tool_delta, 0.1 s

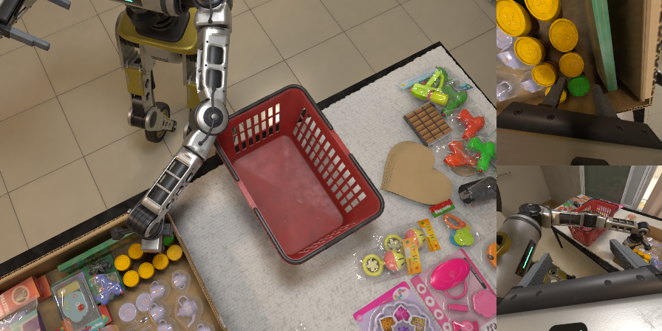R -417 735 590, 87 45 -20, -17 -11 -98, 110. L -241 1157 207, 1 100 1, 3 -1 100, 52. Camera 1241, 0 94 34, 100 0 0

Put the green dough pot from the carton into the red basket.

R500500500 L499500514
